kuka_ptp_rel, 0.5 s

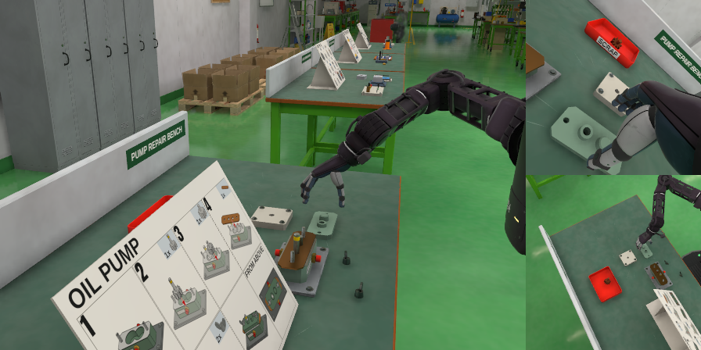R joints 108 67 -120 124 53 -56 73, 475 -225 922, 0 7 -100, 100 -2 0, 74, tips 13 -4 104, 17 83 106, 3 83 106, -11 83 102, -23 83 88. Torso joints 624. Base. Camera 353 841 1375, 23 -91 -34, -97 -25 1

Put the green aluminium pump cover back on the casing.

PTP_REL {A1 -2.34, A2 -0.63, A3 -0.25, A4 -0.60, A5 -2.67, A6 0.86, A7 1.53}
GRIP(73.4)
